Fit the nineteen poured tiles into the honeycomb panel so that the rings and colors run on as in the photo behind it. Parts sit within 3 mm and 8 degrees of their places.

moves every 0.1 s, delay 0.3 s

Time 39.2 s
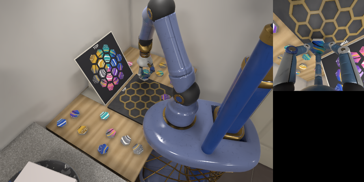C547 R514703466500600500400500506034t500475647i521512647m477513647e521575418

R500504500
R500503501500500500500
hold
hold
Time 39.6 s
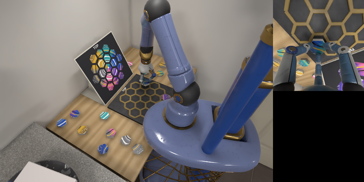C547 R515708466500600500400500501034t500475647i521512647m477513647e520577422

hold
R499506498
R499512496500500499500
R499513497
R499509499
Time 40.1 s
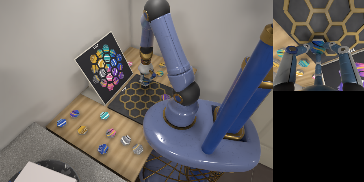C547 R515709466500600500400500501034t500475647i521512647m477513647e519578423

R500507499
R500506500t500512495m516491493
Rt500508497i489494495m512494495
R500503500t500501499i498499498m503499498
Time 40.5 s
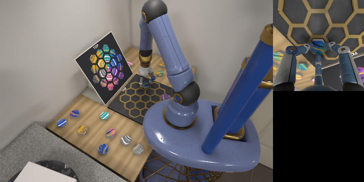C547 R514714465501600500400501501034t500475647i521512647m477513647e518581425

Rt500495500i504502500m498502500
R501501500t500495500i505503500m497502500
R501497500t500494501i505504501m496503501
R501493500t500495501i504503500m496503501
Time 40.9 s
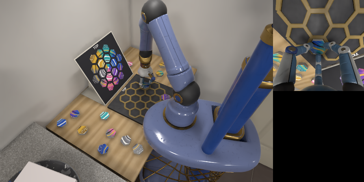C547 R514715465501600500400501501035t500474646i522512646m477513646e517581425

R502488502500499501500t500498500i501501500e502494492
R504485505t500501500m499500500e505493493
R509486511500497501500t500501500m501499500e509495499
R515489519500494501500t500498500i502501500m499501500
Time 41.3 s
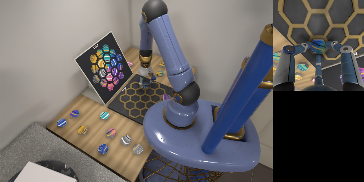C547 R515712466501600500400501501046t500469647i527515647m473516647e518579424

R521494527500492500500m499501500
R526498533500490500500t500498500
R530500538500489500500
R533500539500488500500
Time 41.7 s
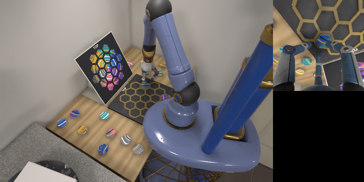C547 R521707473500600500400500493047t500468647i527516647m473516647e523578425

R531500538500489500500
R527501533501490500500
R522508527501492500500
R516514519501494500500
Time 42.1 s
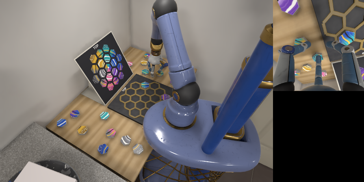C547 R534707488500600499403499477049t500467647i528516647m472516647e530583436

R509514512
R505508506501498500500
R502504502
hold
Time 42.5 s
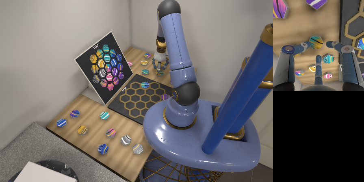C547 R541712497500600499405500468049t500467647i528516647m472516647e534588443

hold
hold
R500500500
hold
R500505500500501500500
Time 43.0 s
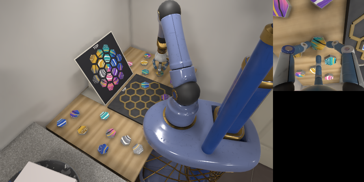C547 R541713497500600500405500467049t500467647i528516647m472516647e535589444

R501509499500502499500
R501511499
R500510500
R500508500
R500505500t500503500i498499500m503498500
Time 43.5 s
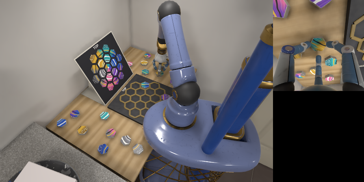C547 R542715497500600500405500469049t500467647i528516647m472516647e534591445

Rt500509500i493496500m507495500
Rt500512500i490494500m511494500
Rt500501500i493496500m505497500
Rt500503498i495497498m505497497
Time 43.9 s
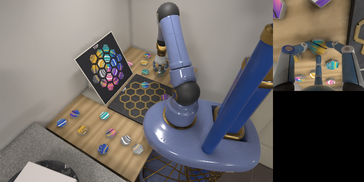C547 R542719497501600500405500469046t500469647i528516647m473516647e534592446

Rt500508497i490494496m511494495
Rt500510497i489494495m512494495
R501500500t500509498i488494496m512493496
R500499500t500510497i487493495m513492495
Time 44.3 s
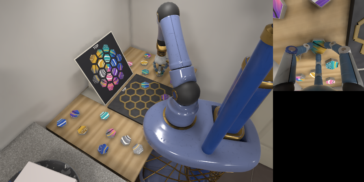C547 R542718497500600500405500469034t500476646i523513647m478513646e534592446

R500494500t500510496i486492494m515492494
R500489500t500511495i485491493m516491493
R498484498500499500500
R494481494499497500500
R486479488500494500500e493484482
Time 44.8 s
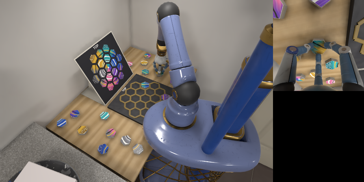C547 R542717497501600500405501469034t500476647i523513647m478512647e534591445

R478480480500491500500e490482478
R468484471500487500500e488481475
R460488463499483500500e487482473
R455494459499481500500
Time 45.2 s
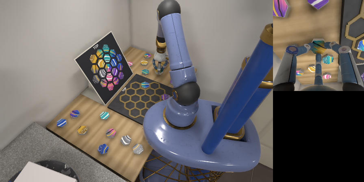C547 R538709494500600500407501464034t500476646i523513647m478512647e532584438

R452498456499480500500
R451500455499480500500
R451500455499480500500
R455499459500481500500
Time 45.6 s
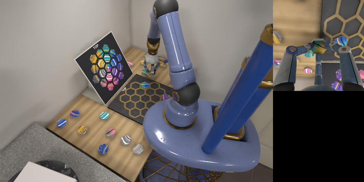C547 R521705479500600500419500442034t500476646i523513647m478512647e526578427

R459500463500483500500
R468503471499487501500
R477507479499491501500
R487509488499494500500
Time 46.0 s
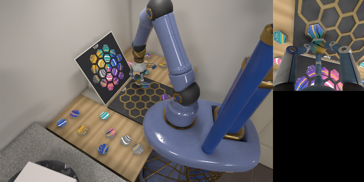C547 R501705461501600501438501422034t500476646i523513647m478512647e520575418

R492508493500496500500
R497506497
R499505499
R500503500
